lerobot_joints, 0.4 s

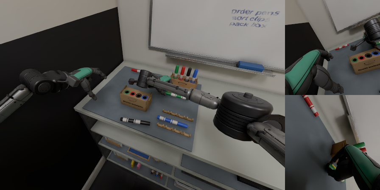R joints 76 11 -84 58 18 -92 72, 652 -149 26, -2 -46 -89, 88 -43 20, 4, tips 13 31 124, 16 57 126, 6 44 72, -10 40 64, -21 39 57. L joints 34 53 -27 114 53 -49 26, 564 170 141, 25 -34 -91, -91 24 -34, 91, tips 15 6 124, 23 -100 125, 6 -100 125, -10 -40 66, -21 -40 59. Torso joints 235. Base. Head -2 36. Camera 145 -3 490, 72 -3 -69, -3 -100 0
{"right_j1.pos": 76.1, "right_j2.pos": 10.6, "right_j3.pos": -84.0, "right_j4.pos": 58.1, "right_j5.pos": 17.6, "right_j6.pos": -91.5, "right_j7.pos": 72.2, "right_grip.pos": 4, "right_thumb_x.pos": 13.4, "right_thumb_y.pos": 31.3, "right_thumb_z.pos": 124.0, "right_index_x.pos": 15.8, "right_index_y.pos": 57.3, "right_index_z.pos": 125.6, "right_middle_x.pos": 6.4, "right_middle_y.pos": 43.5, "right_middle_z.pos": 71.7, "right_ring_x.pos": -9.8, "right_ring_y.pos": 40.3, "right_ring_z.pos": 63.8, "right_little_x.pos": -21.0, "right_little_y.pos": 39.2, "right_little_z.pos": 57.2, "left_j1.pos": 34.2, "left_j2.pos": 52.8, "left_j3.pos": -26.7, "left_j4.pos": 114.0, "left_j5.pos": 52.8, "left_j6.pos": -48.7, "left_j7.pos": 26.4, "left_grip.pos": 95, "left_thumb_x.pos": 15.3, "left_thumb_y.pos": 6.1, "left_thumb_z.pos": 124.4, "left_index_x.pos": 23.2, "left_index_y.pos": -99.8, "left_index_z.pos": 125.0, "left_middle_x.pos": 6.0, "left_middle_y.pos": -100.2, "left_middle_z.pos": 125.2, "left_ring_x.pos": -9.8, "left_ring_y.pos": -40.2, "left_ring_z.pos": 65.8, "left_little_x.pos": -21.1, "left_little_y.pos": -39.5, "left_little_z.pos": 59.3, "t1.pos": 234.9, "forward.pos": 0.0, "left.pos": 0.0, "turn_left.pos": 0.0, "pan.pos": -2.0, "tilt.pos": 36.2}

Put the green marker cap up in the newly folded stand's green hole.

{"right_j1.pos": 76.6, "right_j2.pos": 12.6, "right_j3.pos": -83.4, "right_j4.pos": 62.4, "right_j5.pos": 17.7, "right_j6.pos": -94.0, "right_j7.pos": 72.0, "right_grip.pos": 0, "right_thumb_x.pos": 16.1, "right_thumb_y.pos": 43.9, "right_thumb_z.pos": 120.6, "right_index_x.pos": 18.3, "right_index_y.pos": 44.3, "right_index_z.pos": 121.3, "right_middle_x.pos": 6.4, "right_middle_y.pos": 43.6, "right_middle_z.pos": 67.1, "right_ring_x.pos": -9.7, "right_ring_y.pos": 40.2, "right_ring_z.pos": 59.1, "right_little_x.pos": -20.1, "right_little_y.pos": 39.2, "right_little_z.pos": 54.5, "left_j1.pos": 34.1, "left_j2.pos": 52.8, "left_j3.pos": -26.6, "left_j4.pos": 114.2, "left_j5.pos": 52.7, "left_j6.pos": -48.7, "left_j7.pos": 26.5, "left_grip.pos": 95, "left_thumb_x.pos": 15.4, "left_thumb_y.pos": 6.2, "left_thumb_z.pos": 124.4, "left_index_x.pos": 23.3, "left_index_y.pos": -100.5, "left_index_z.pos": 125.2, "left_middle_x.pos": 5.9, "left_middle_y.pos": -100.4, "left_middle_z.pos": 125.2, "left_ring_x.pos": -9.9, "left_ring_y.pos": -40.2, "left_ring_z.pos": 65.1, "left_little_x.pos": -20.8, "left_little_y.pos": -39.5, "left_little_z.pos": 59.5, "t1.pos": 234.9, "forward.pos": 0.0, "left.pos": 0.1, "turn_left.pos": 0.0, "pan.pos": -2.0, "tilt.pos": 36.2}
